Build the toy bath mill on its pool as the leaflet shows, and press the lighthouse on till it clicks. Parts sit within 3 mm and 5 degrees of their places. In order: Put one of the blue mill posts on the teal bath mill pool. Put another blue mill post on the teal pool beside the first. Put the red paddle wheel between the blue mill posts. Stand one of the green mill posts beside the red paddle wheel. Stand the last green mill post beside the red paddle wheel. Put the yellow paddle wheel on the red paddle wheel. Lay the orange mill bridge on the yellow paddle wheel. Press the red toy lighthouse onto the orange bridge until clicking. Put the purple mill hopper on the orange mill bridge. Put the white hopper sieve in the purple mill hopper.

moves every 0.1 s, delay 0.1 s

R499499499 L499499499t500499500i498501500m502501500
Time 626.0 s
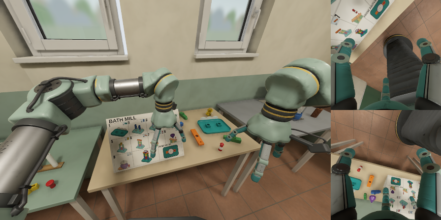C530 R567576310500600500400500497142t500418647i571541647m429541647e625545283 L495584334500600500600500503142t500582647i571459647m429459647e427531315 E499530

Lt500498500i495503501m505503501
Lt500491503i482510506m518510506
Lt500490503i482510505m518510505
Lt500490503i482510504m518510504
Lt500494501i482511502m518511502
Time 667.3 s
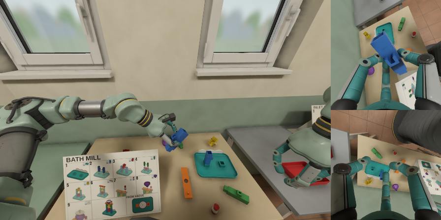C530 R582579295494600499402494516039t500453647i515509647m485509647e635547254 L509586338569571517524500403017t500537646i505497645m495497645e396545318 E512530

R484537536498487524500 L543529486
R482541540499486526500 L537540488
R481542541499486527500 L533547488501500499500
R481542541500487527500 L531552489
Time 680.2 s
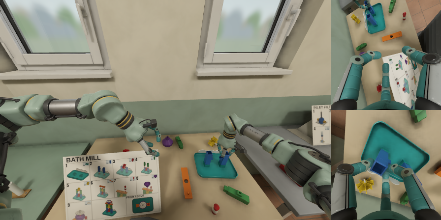C530 R585643363505600500400505502021t500459646i506503645m493503646e601576295 L485588331555582513524500403045t500549646i518490647m482489646e384540307 E512530

R501500499i508505502m493504501
Rt500502500m495503501
Rt500507500
hold
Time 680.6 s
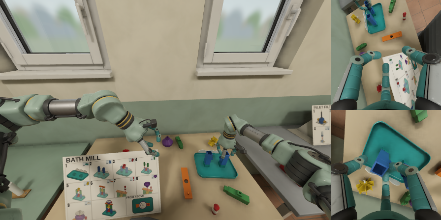C530 R585644363505600500400505502039t500450646i514508647m486508647e600576295 L485588331555582513524500403045t500549646i518490647m482489646e384540307 E512530

hold
hold
hold
R500495498 L496499502498496500500
R500490498 L489499506495491501500
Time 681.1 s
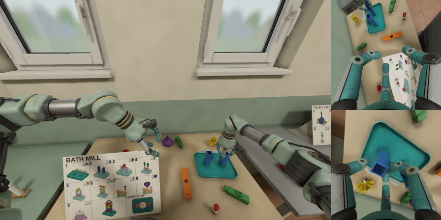C530 R585644363505600500400505502038t500453646i515509647m485508647e600576295 L485588331555582513524500403045t500549646i518490647m482489646e384540307 E512530

R500483498 L479499513490483502500
R500477498 L471498519486476502500
R500474499 L463498524482469502500
R500474499 L458499527480465503500
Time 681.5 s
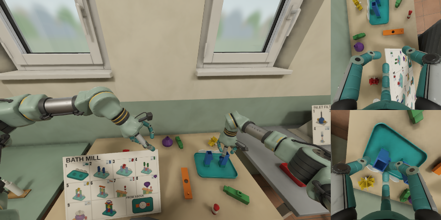C530 R585638363505600500400505502038t500453646i515509647m485508647e601573295 L477588337550585514546488412045t500549646i518490647m482489646e381540305 E512530

R500479499 L455499529480463503500
R500485498 L455498530481462503500
R500492498 L455498530482462504500e498494496
L456499530483461504500
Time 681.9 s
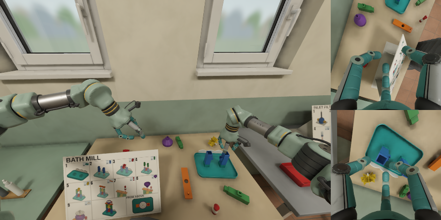C530 R585631363505600500400505502038t500453646i515509647m485508647e602569295 L460588348541590513580471448045t500549646i518490647m482489646e378541301 E512530

L459503528484461504500
L462509525485460504500
L468519521486460505500
L474529517488459505500
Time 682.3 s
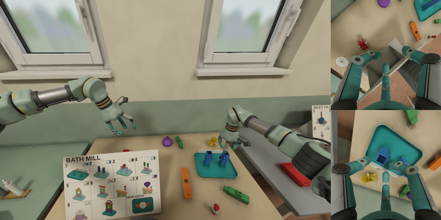C530 R585631363505600500400505502038t500453646i515509647m485508647e602568295 L444590358531594511595469500045t500549646i518490647m482489646e377540300 E512530

L480539513489459505500
L484546511491459505500
L486550509491459504500
L487551509493458504500e510515513
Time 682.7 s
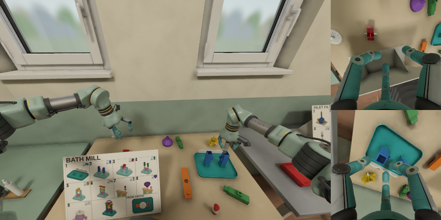C530 R585631363505600500400505502038t500453646i515509647m485508647e602568295 L436606364519598510583478551045t500549646i518490647m482489646e379544303 E512530

L486550508494458505500e512518515
L487550508495458505500e513518515
L488549508495460505500
L489548508497463504500
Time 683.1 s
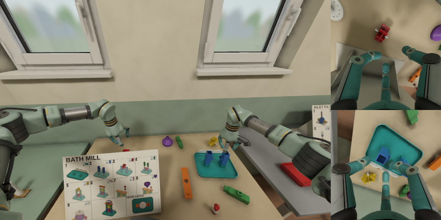C530 R585630363505600500400505502038t500453646i515509647m485508647e603568295 L430627368507599509540489591045t500549646i518490647m482489646e383551308 E512530

L491543506498470504500
L493537504499478503500
L497526502499488501500
L499516501
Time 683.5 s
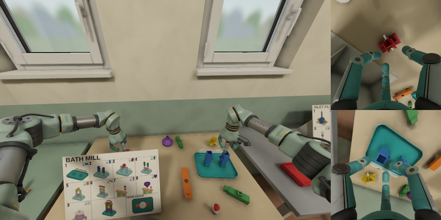C530 R585630363505600500400505502038t500453646i515509647m485508647e603568295 L427642370501600507511493599045t500549646i518490647m482489646e387558312 E512530

L500507500500499500500
hold
hold
hold
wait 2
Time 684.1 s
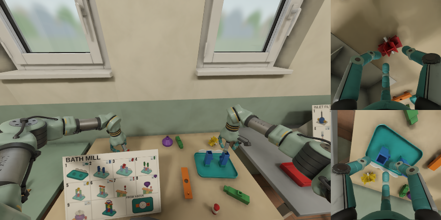C530 R585630363505600500400505502038t500453646i515509647m485508647e603568295 L427644370501600507510493599045t500549646i518490647m482489646e387560312 E512530

hold
L501498498
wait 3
L500500499
L500503499
L501508498
L501511498
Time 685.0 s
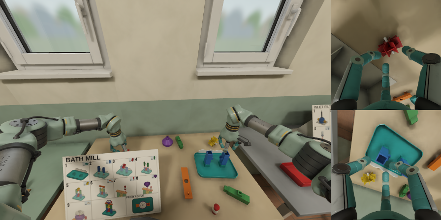C530 R585630363505600500400505502038t500453646i515509647m485508647e603568295 L427645370501600507510493599045t500549646i518490647m482489646e387560312 E512530

L501514498
L500514499501500500500
L500513499
L500510500
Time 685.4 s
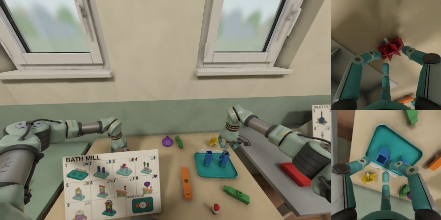C530 R585630363505600500400505502038t500453646i515509647m485508647e603568295 L427651370501600507510493599045t500549646i518490647m482489646e388564313 E512530

L501507499
L501505499
hold
hold
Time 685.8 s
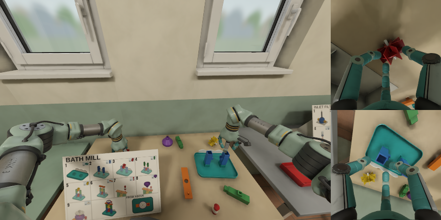C530 R585630363505600500400505502038t500453646i515509647m485508647e603568295 L427654371501600507510493599045t500549646i518490647m482489646e389565313 E512530

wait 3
Lt500495501i495502500m503502501
hold
Lt500495500i495503500m504502500
Lt500495500i495503500m505503500
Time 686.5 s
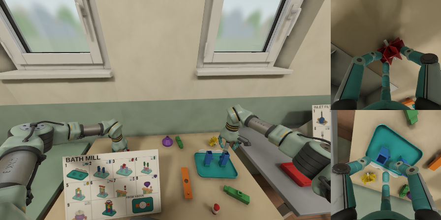C530 R585630363505600500400505502038t500453646i515509647m485508647e603568295 L427654371501600507510493599038t500545647i515491647m484491647e389565313 E512530

Lt500495500i495503500m505503500
Lt500495500i495503500m505503500
Lt500495500i495503500m505503500
R501497498 Lt500494500i495503500m505503500
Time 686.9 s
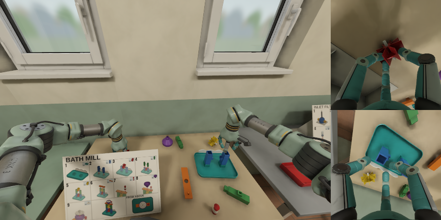C530 R585630363505600500400505502038t500453646i515509647m485508647e603568295 L427654371501600507510493599027t500540647i510494647m489493647e389565313 E512530

R501491498 L501495498t500500499i494504499m505503499
R501483498 L501491498t500501500m506504499
R500469499 L500485499t500494498i493505495m507505495
R500457498 L500480499t500489498i491505494m509505494
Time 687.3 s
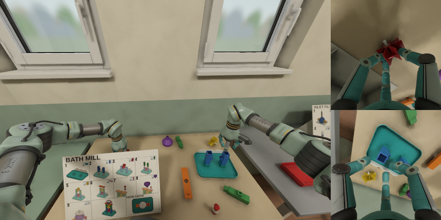C530 R585627363505600500400505502038t500453646i515509647m485508647e603566295 L427652370501600507510493599022t500541647i507496648m492496648e389565313 E512530

R500445499 L500477498t500488498i490505494m509504494
R500440498 L501478498t500488498i489506494m510505494
R500441498 L501481499t500489497i489507492m511507493
R500447498 L501486499t500488497i487509491m512508492
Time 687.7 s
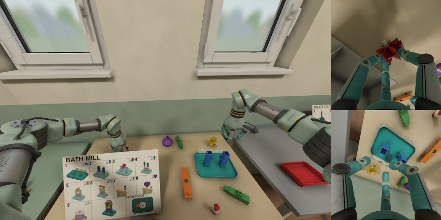C530 R585604363505600500400505502038t500453646i515509647m485508647e603551295 L427644371501600507510492599020t500537647i506495647m493495647e387560312 E512530

R501460498 Li486509490m513509491
R501472499 Lt500487496i486510490m514509490
R500485498 Lt500486496i485510490m515510490
hold
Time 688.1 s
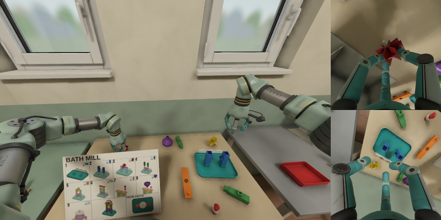C530 R585593363505600500400505502038t500453646i515509647m485508647e601545295 L427643371501600507510493599019t500537647i506496647m493496646e387559312 E512530

R500497498
hold
hold
B501498499
B503490498
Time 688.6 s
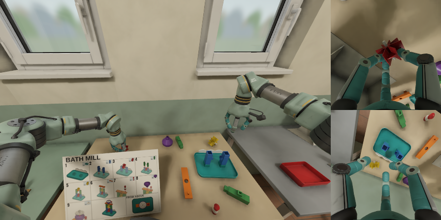C530 R585592363506600500400506502038t500453646i515509647m485508647e601543295 L427643371501600507510493599019t500537647i506496647m493496646e387559312 E512530

B507480495
R505501499500500501500 L504497499 B511469492
R508502499 L506496499500501501500 B514459489
B516450487
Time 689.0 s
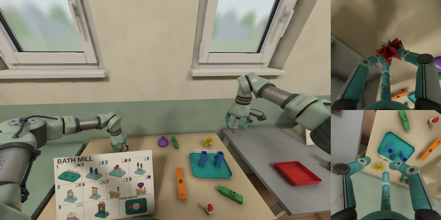C530 R586592363506600500400506502038t500453646i515509647m485508647e601544295 L429643371501600507510493599019t500537647i506496647m493496646e387559312 E512530

B518443485
L500498498 B520439484
B521436484
B521435483
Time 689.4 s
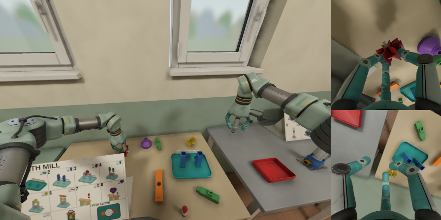C530 R585593363505600500400505503038t500453646i515509647m485508647e597544295 L427642370500600507511493599019t500537647i506496647m493496646e383559311 E512530

B521436483
B520440484
B518445486
B516451487
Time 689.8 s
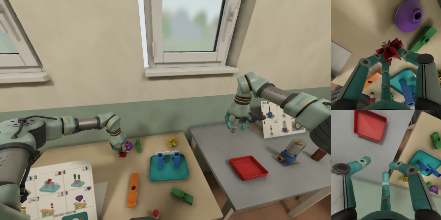C530 R584593363505600500400505502038t500453646i515509647m485508647e599543294 L426642370500600507511493599019t500537647i506496647m493496646e386559312 E512530

B513459489
B510469492
B507480495
Lt500485495i485511489 B504491497
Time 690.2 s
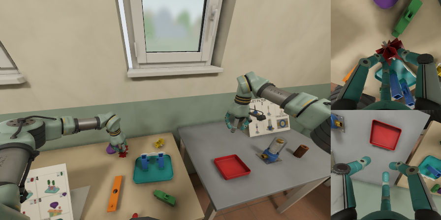C530 R584593363504600500400504502038t500453646i515509647m485508647e599543295 L426642370500600507511493599019t500537647i506496647m493496646e384559312 E512530

hold
hold
hold
hold
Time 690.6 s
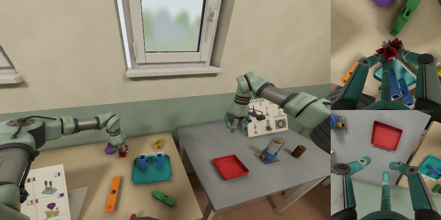C530 R584592363505600500400505502038t500453646i515509647m485508647e601543295 L427643370501600507511493599019t500537646i506496647m493496646e387559312 E512530

hold
hold
hold
hold
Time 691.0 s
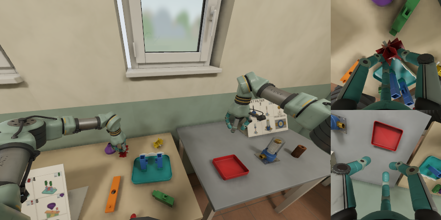C530 R585593363505600500400505503038t500453646i515509647m485508647e600543295 L427642371500600507511493599019t500537646i506496647m493496646e387559312 E512530

hold
hold
hold
L506493497500499500500
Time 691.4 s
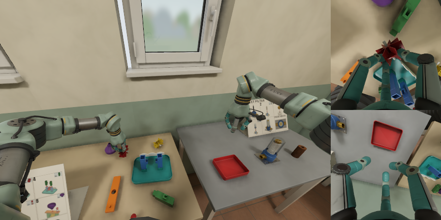C530 R585593363505600500400505502038t500453646i515509647m485508647e601543295 L427643371501600507511493599019t500537646i506496647m493496646e387559312 E512530

L511486495
L520475491501497500500
L527466488501496500500
L535458486501495500500
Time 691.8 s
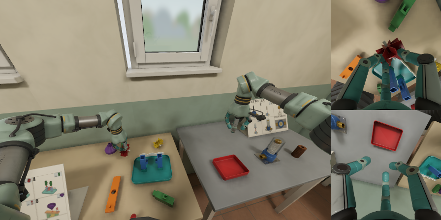C530 R585593363505600500400505502038t500453646i515509647m485508647e601543295 L433635368500600508507492599019t500537646i506496647m493496646e387556312 E512530

L539454484501494499500
L542454483501494499500
L544458482501494499500
L548466481500494500500
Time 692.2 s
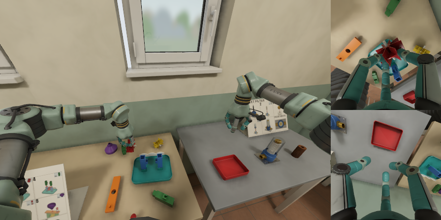C530 R585593363505600500400505502038t500453646i515509647m485508647e601543295 L445621364501600509501491600019t500537646i506496647m493496646e390550314 E512530

L551476479500494500500
L553488478500494499500t500485496i486511489m514511490
L552498479501494499500
L544508482501495499500
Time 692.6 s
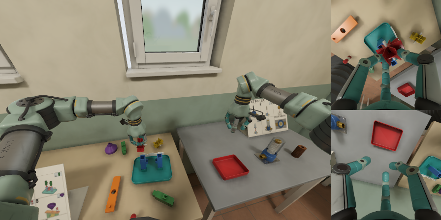C530 R584593363505600500400505502038t500453646i515509647m485508647e600543295 L464614357500600510493490599019t500537646i506496647m493496646e399545319 E512530

L534516486e527507514
L520522491500498499500e519511510
L509525495e512515507
L502524497e504518504
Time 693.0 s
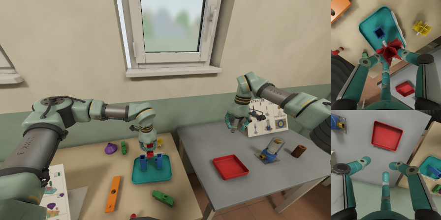C530 R584593363505600500400505502038t500453646i515509647m485508647e600543295 L475620352500599511489490599019t500537646i506496646m493496646e409547324 E512530

L500520498
L500514499
L500509499
L500504499
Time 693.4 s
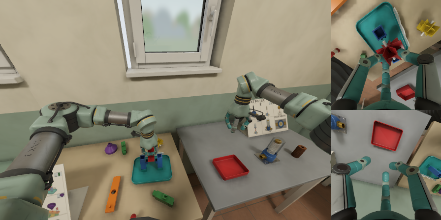C530 R584593363505600500400505502038t500453646i515509647m485508647e601543295 L476628352501599510489490599019t500537646i506496646m493496646e410552325 E512530

L500501499i487511491
hold
hold
hold
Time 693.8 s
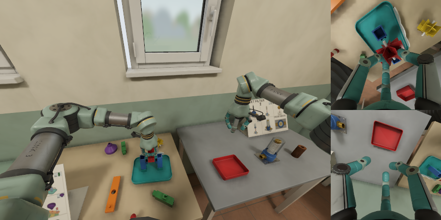C530 R584593363505600500400505502038t500453646i515509647m485508647e600543295 L476629352501599510489490599019t500537646i506496647m493496646e410553325 E512530

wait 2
L499499499
L499500499500500501500
L499501498
L500502498
L499503498
L499505499
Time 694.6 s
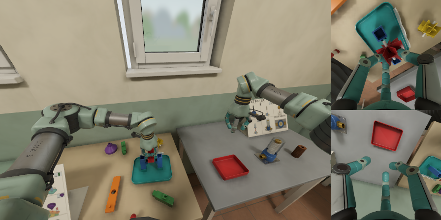C530 R584593363505600500400505502038t500453646i515509647m485508647e600543295 L476630352500599510489490599019t500537646i506496647m493496646e410553326 E512530

L499507499500501500500
L500509499
L500512499
L500515499
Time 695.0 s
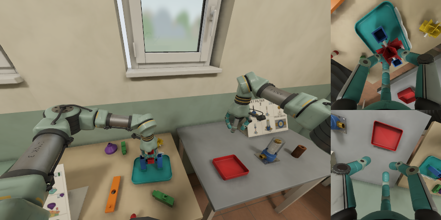C530 R584593363505600500400505502038t500453646i515509647m485508647e600543295 L475633352500599510490490599019t500537646i506496647m493496646e410556326 E512530

L500517499
L500518498
L500516498
L499513498
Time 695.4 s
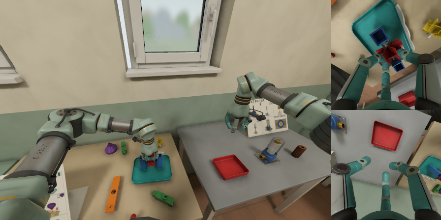C530 R584593363505600500400505502038t500453646i515509647m485508647e600543295 L476639352500599510490490599019t500537646i506496647m493496646e411559326 E512530

L500509499
L500506499
L500503499m513510491
hold
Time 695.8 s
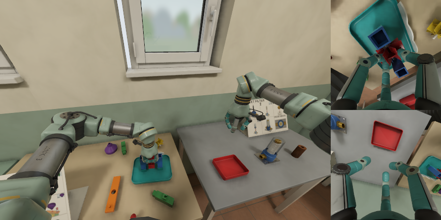C530 R584593363505600500400505502038t500453646i515509647m485508647e600543295 L476643352500599510490490599019t500537646i506496647m493496646e411562326 E512530

hold
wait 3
Lt500510500i504498500m496498500
Lt500511500
Lt500512501
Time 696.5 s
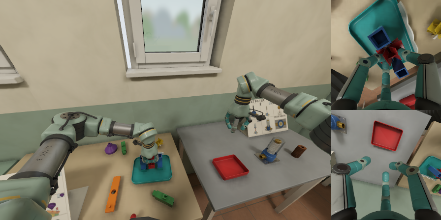C530 R584593363505600500400505502038t500453646i515509647m485508647e600543295 L475644352500599510490490599022t500540646i507496647m492496646e411562326 E512530

Lt500509500i503497500m497497500
L500499499t500502500i503497500m497497500
Lt500498500i504498500m496497500
Li504498500
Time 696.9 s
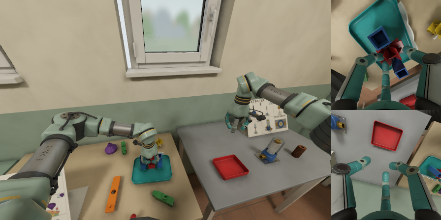C530 R584593363505600500400505502038t500453646i515509647m485508647e600543295 L475644352500599510490490599035t500550646i511493646m488493646e411562326 E512530

Lt500497500
Li502499500
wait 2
L500494499
L499488499
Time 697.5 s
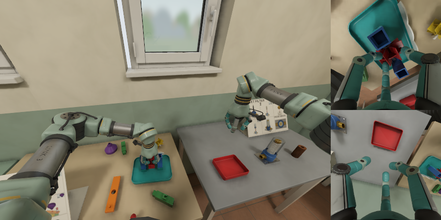C530 R584593363505600500400505502038t500453646i515509647m485508647e600543295 L475644352500599510490490599038t500547647i515491646m485491646e411562326 E512530

L499479499500499500500
L497472500501497500500
L492466504501492500500
L485464510501485499500
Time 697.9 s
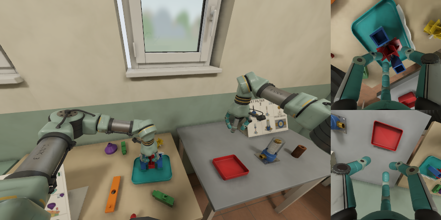C530 R584593363505600500400505502038t500453646i515509647m485508647e600543295 L475636352500599511487489599038t500547647i515491646m485491646e409557325 E512530

L475466518502475497500
L466473524503467496500
L460485528504461496500
L457498530504458495500
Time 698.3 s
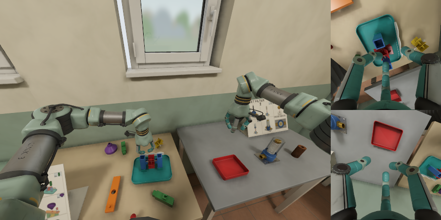C530 R584593363505600500400505502038t500453646i515509647m485508647e600543295 L467626358500599513462488592038t500547647i515491646m485491646e403553323 E512530

L456513531504457494500
L456524532504457494500e485521492
L456530532504458493500e490523494
L457531531505458493500
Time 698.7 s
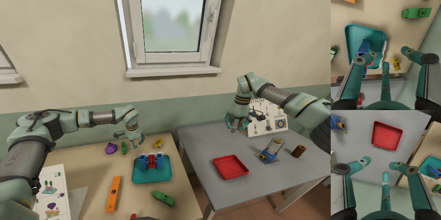C530 R585593363505600500400505502038t500453646i515509647m485508647e601543295 L451629370498599517419489558038t500547647i515491646m485491646e396558319 E512530

L457531531505458492500
L457531531505458492500
L458532530505459492500
L462532528505463493500
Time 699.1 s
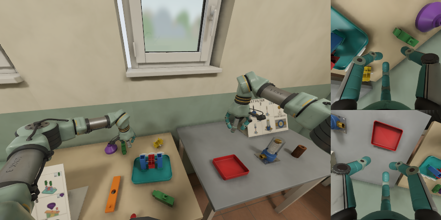C530 R585592363505600500400505502038t500453646i515509647m485508647e601543295 L435641382498598521400496507038t500547647i515491646m485491646e393567316 E512530

L470530523505470494500
L479527518504478496500
L488521511502488498500
L495514506501495499500
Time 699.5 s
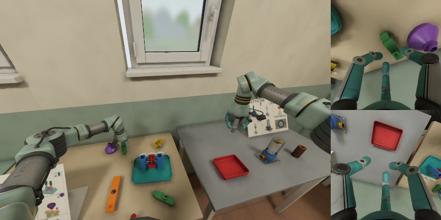C530 R585592363505600500400505502038t500453646i515509647m485508647e601543295 L422654392496597525407505465038t500547647i515491646m485491646e395577316 E512530

L499506502
hold
hold
L501498499
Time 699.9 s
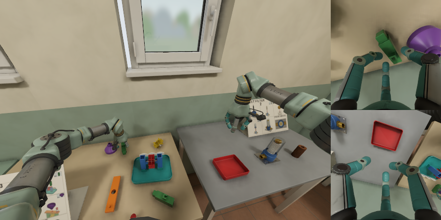C530 R585592363505600500400505502038t500453646i515509647m485508647e601543295 L421657394496597525408506462038t500547647i515491646m485491646e396579316 E512530

L501498499
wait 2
L501500499
L501503500
L502507501
L502510501
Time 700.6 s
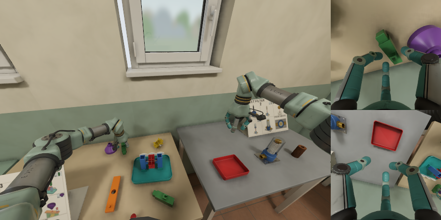C530 R585592363505600500400505502038t500453646i515509647m485508647e601543295 L421658394496597525407506463038t500547647i515491646m485491646e397579316 E512530

L502513502
L501515502
L501513503501500500500
L500511502
